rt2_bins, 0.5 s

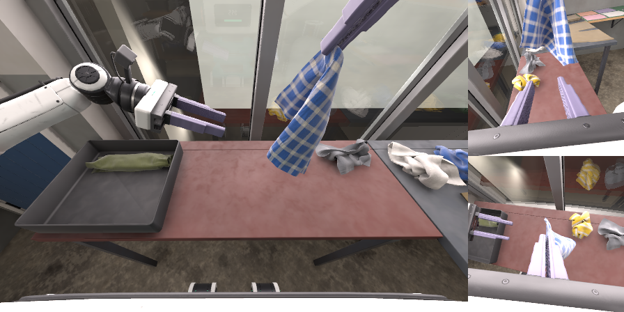R 436 -154 1210, 42 25 -87, 6 -97 -25, 3. L 462 35 1040, 0 -93 -37, -100 0 0, 47. Base. Head 0 49. Camera 148 0 1277, 66 0 -75, 0 -100 0

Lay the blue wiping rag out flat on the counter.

0 128 128 128 128 128 128 251 157 85 162 136 127 128 143 128 128 128 128 128
